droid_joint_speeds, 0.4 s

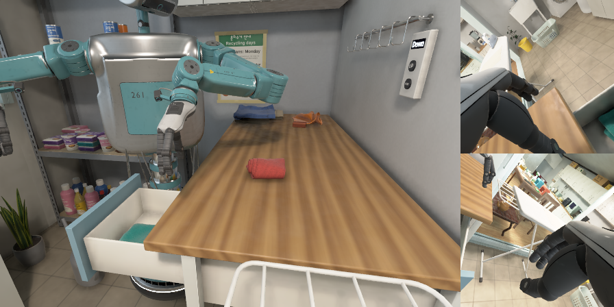R joints 57 73 -48 120 74 -45 10, 506 -261 1007, 22 16 -96, 79 55 27, 28, tips 15 25 124, 21 68 126, 5 68 126. L joints 75 34 -73 113 40 -78 57, 522 79 952, 6 -2 -100, -95 31 -7, 93, tips 15 8 124, 21 -101 126, 4 -101 125. Torso joints 292. Base. Camera 1049 112 1163, -92 18 -36, 20 98 -2

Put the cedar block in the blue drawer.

[0.00, 0.00, 0.00, 0.00, 0.00, 0.00, 0.00, 0.71, 0.000, 0.000, 0.000, 0.000, 0.000, 0.000, 0.000, 0.000, 0.000, 0.00, 0.00, 0.00, 0.00, 0.00, 0.00, 0.00, 0.03, 0.000, 0.000, 0.000, 0.000, 0.000, 0.000, 0.000, 0.000, 0.000, 0.000, -0.013, 0.013, 0.237]
